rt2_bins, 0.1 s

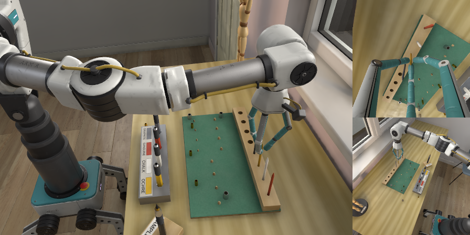R 748 -363 853, 0 0 -100, -99 13 0, 9, tips 0 -11 200, 10 6 199, -9 5 200. Base. Camera 499 -843 1411, 4 76 -65, 99 -12 -8

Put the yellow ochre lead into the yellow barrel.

0 128 128 128 128 128 128 254 128 129 128 127 128 128 129 127 128 128 128 128
